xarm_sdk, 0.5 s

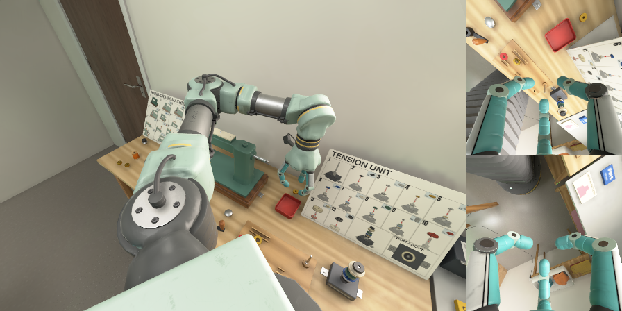R 304 -348 397, 0 0 -100, 86 -51 0, 40, tips 0 -28 133, 24 14 133, -24 14 133. L 402 337 256, 0 -7 -100, 93 37 -3, 43, tips 0 32 147, 24 -14 147, -24 -14 147. Base. Head 65 41. Camera 60 77 707, 32 68 -65, 90 -43 0
right.set_servo_cartesian([304.2, -348.1, 397.4, 179.8, 0.1, 59.3])
right.set_gripper_position(241)
right.move_thumb(0.0, -28.2, 132.5)
right.move_index(24.1, 14.1, 132.6)
right.move_middle(-24.5, 14.0, 132.7)
left.set_servo_cartesian([402.3, 336.9, 255.9, -178.4, 3.5, 112.0])
left.set_gripper_position(254)
left.move_thumb(0.0, 32.3, 146.7)
left.move_index(23.6, -13.6, 146.9)
left.move_middle(-24.4, -14.1, 147.0)
base.move(0.0, 0.0, 0.0)
head.move(64.6, 40.8)

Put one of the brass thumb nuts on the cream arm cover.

right.set_servo_cartesian([304.5, -348.3, 397.3, 179.9, 0.1, 59.3])
right.move_thumb(0.0, -28.1, 132.6)
right.move_index(24.3, 13.9, 132.7)
right.move_middle(-24.8, 13.9, 132.1)
left.set_servo_cartesian([484.7, 404.9, 151.0, -179.6, 1.4, 108.3])
left.set_gripper_position(108)
left.move_thumb(0.0, 19.7, 143.6)
left.move_index(10.9, -6.3, 142.3)
left.move_middle(-11.5, -6.7, 142.5)
base.move(0.1, -0.2, 0.0)
